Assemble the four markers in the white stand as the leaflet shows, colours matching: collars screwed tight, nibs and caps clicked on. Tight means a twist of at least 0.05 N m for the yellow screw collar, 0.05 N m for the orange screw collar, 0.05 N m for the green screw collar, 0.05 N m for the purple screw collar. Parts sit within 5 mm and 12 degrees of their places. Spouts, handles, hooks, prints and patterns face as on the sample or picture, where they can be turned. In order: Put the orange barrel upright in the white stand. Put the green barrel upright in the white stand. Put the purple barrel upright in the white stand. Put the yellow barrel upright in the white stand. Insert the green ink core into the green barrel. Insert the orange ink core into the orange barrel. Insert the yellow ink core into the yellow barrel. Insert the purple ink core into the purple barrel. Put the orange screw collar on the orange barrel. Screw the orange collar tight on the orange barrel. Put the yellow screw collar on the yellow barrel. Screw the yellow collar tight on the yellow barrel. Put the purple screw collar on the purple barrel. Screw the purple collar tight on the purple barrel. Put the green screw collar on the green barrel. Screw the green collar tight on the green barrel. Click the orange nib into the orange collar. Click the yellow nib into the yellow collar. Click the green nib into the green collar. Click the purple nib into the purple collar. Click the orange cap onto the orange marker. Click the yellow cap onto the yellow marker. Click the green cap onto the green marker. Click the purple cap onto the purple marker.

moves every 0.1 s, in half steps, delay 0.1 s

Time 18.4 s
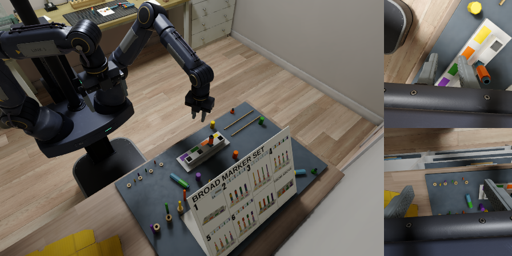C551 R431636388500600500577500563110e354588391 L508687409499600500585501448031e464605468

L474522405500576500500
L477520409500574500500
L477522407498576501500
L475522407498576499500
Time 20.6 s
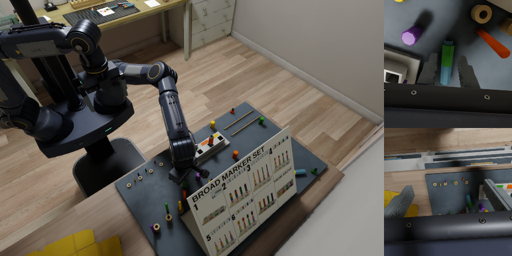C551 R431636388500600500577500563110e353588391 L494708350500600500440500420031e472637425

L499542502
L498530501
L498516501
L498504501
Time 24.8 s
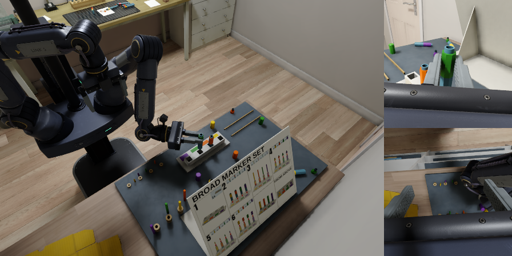C551 R431636388500600500577500563110e353588391 L513683384599501488488500401019e461615431

L499524502
hold
hold
hold
hold
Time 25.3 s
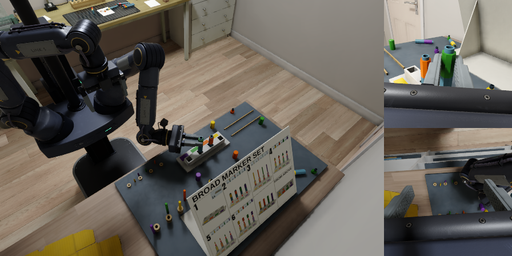C551 R431636388500600500577500563110e353588391 L513686384599500488488500401019e462618428

L496502499
L496504499
L496506501
L498504501
L498506501
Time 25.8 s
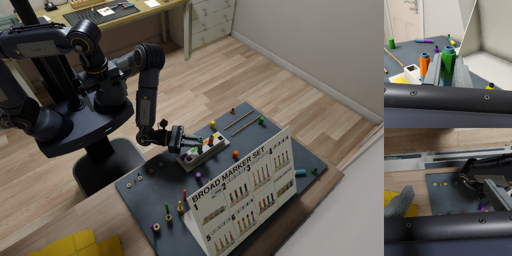C551 R431636388500600500577500563110e353588391 L512688384599500488488500401019e462619428

L498504501
L498504501
L498504501
L498506501
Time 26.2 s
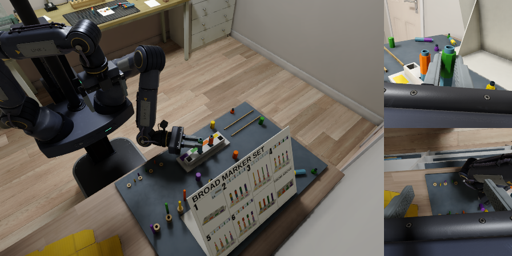C551 R431636388500600500577500563110e353588391 L512689384599500488488500401019e462620427

L498508501
L496510501
L496510501e508510500
L496508501
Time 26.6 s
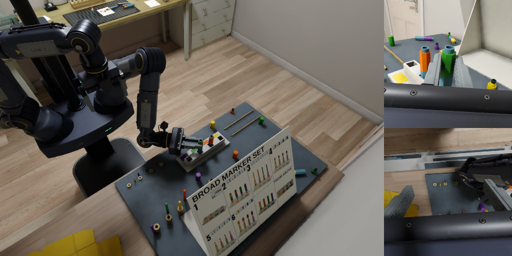C551 R431636388500600500577500563110e354588391 L513691384599500488488500401019e463621426

L496508501
L496508501
L496510501
L498510501
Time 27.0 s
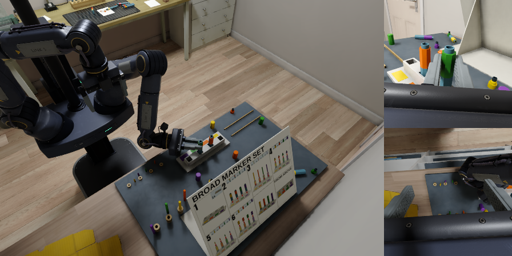C551 R431636388500600500577500563110e353588391 L513693384599500488488500401019e464623425

L496508501
L496508501
L496510501
L496510501
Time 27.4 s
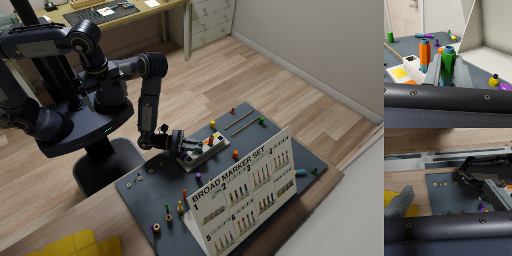C551 R431636388500600500577500563110e353588391 L513695384599500488488500401019e464625424

L496506501
hold
hold
L498498501500500500500
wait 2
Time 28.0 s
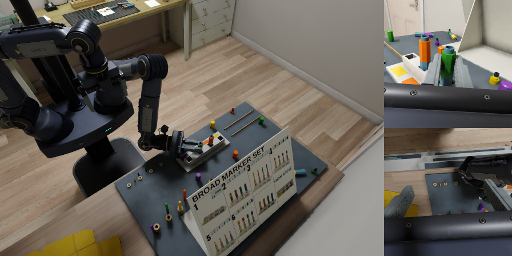C551 R431636388500600500577500563110e354588391 L513696384599500488488500401019e464625424

hold
L498498501500500500512
hold
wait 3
L498482501
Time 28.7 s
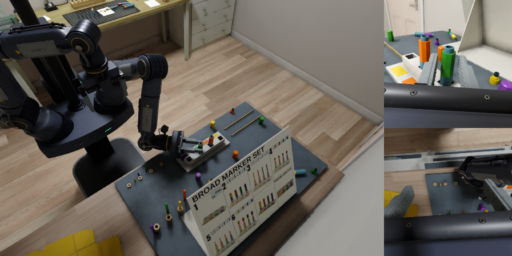C551 R431636388500600500577500563110e353588391 L513696384599500488488500401031e464625424

L496460501501500502500
L493436504502494506500
L492422509501486510500
L488438516499470519500
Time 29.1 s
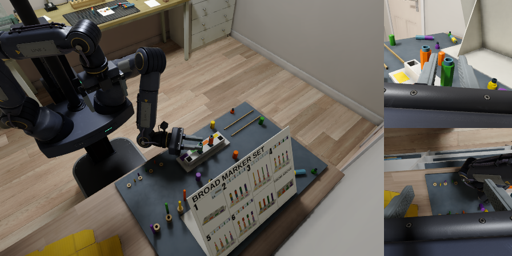C551 R431636388500600500577500563110e353588391 L512687384600503491491500400031e460616430

L483466526498452530500e487474518
L475490528496444537500
L473494529492442538500
L469494528488444537500
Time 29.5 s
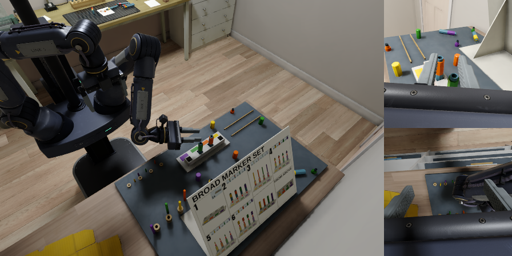C551 R431636388500600500577500563110e354588391 L509680389594524523524500403031e458612432

L467494528483442534500
L466492527480442533500
L467492524480444531500e502502499
L467492524475442528500e494494502
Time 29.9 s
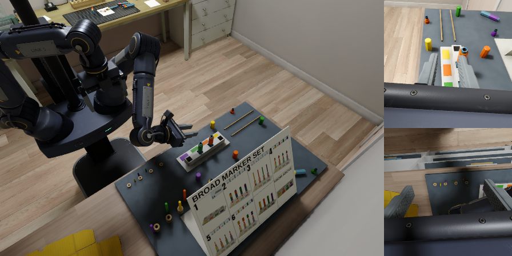C551 R431636388500600500577500563110e353588391 L502679395568550553561500421031e458612432

L466492520471444523500e490488503
L465490516469442522500
L465490514466442518500
L467490514465442514500
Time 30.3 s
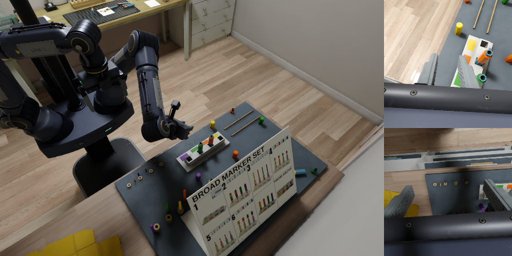C551 R431636388500600500577500563110e353588391 L495677398533572561588500453031e458610435

L466490512464444513500
L467488510465444508500
L469488509464442504500
L471488508463444501500
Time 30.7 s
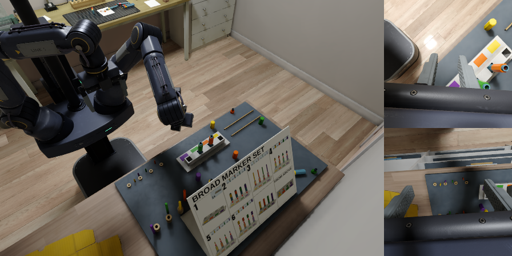C551 R431636388500600500577500563110e353588391 L490676401507586550599500487031e459607443

L473486508462442497500
L474484505464444492500
L478484504465444487500
L481488506466446485500
